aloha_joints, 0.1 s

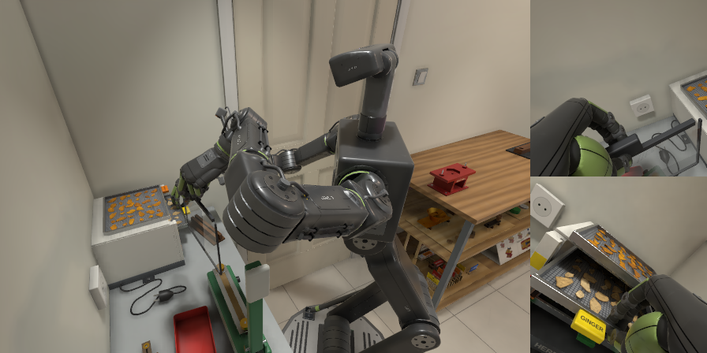R joints 48 21 -45 80 44 -42 1, 646 -38 163, 35 25 -90, 72 54 43, 1, tips 14 38 124, 23 54 125, 6 54 125, -11 43 56, -22 42 51. L joints 131 51 -103 128 78 -97 120, 439 211 408, 26 -14 -96, -71 -70 -9, 7, tips 16 -36 124, 23 -59 125, 7 -58 124, -10 -43 56, -22 -42 51. Torso joints 452. Base. Camera 135 766 814, 19 -84 -51, -98 -21 -1
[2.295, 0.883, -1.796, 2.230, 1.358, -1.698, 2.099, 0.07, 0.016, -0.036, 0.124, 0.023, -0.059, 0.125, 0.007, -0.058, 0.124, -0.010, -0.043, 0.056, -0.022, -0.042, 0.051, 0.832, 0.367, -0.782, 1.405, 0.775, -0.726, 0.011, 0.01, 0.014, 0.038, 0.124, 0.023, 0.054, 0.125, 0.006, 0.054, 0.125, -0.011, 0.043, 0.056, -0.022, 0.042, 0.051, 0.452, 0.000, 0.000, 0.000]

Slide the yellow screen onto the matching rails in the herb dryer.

[2.296, 0.883, -1.795, 2.230, 1.359, -1.698, 2.099, 0.00, 0.017, -0.053, 0.117, 0.022, -0.051, 0.122, 0.005, -0.050, 0.121, -0.011, -0.042, 0.056, -0.022, -0.042, 0.051, 0.829, 0.369, -0.781, 1.405, 0.775, -0.720, 0.010, 0.04, 0.014, 0.035, 0.124, 0.023, 0.057, 0.125, 0.006, 0.057, 0.125, -0.011, 0.043, 0.055, -0.021, 0.041, 0.052, 0.452, 0.000, 0.000, 0.000]
